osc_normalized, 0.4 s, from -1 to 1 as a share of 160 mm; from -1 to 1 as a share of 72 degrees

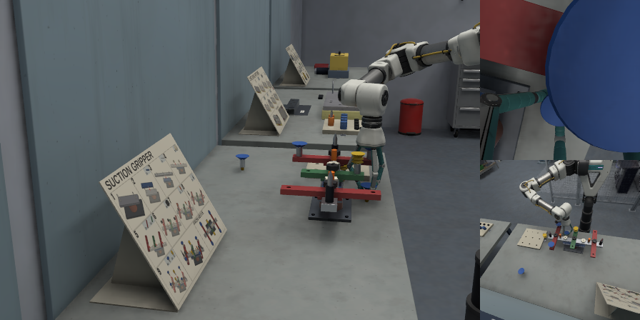R 364 -173 35, 0 0 -100, -97 26 0, 17, tips 0 -15 199, 13 7 200, -14 8 199. Base. Camera 455 1519 603, 17 -95 -27, -98 -18 0

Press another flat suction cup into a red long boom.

[-0.001, 0.002, 0.065, 0.000, 0.000, 0.000, 0.99, 0.000, 0.056, -0.019, -0.066, -0.041, -0.033, 0.069, -0.038, -0.032, 0.000, 0.000, 0.000]
